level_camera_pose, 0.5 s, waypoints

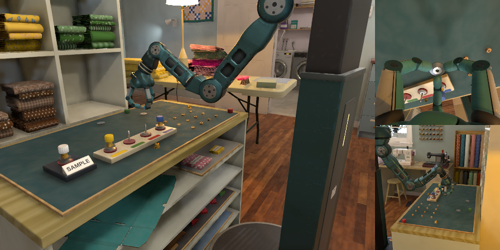R -185 279 1057, 0 100 1, 100 0 2, 27, tips 0 -22 136, 19 11 136, -19 11 136. Base. Camera 1145, 0 32 95, 100 1 0
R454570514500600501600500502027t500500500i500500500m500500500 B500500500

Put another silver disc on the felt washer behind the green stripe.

R450569467500600500591500540012t500503498i493496495m507496495
